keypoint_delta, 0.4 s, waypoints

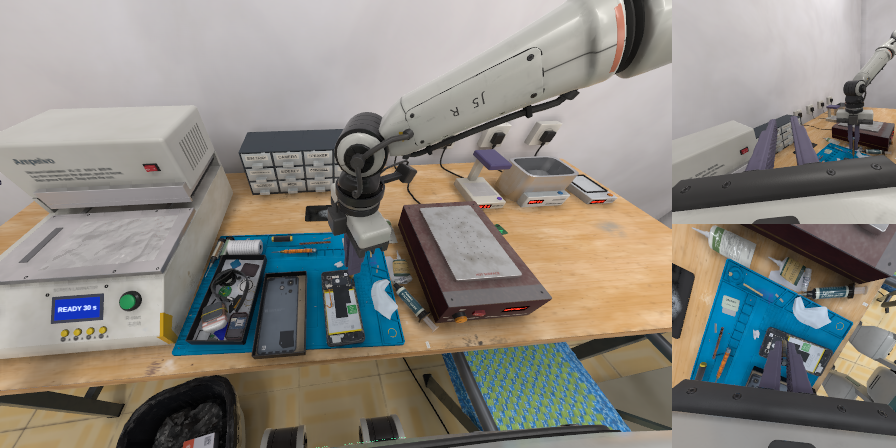R 34 387 260, 0 100 0, 34 0 -94, 9. L -370 126 195, 62 -1 79, 79 0 -62, 24. Base. Head -5 46. Camera 480, 0 72 70, 100 0 0

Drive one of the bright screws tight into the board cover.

R500498500492500482508500518 L500500500 B500500500
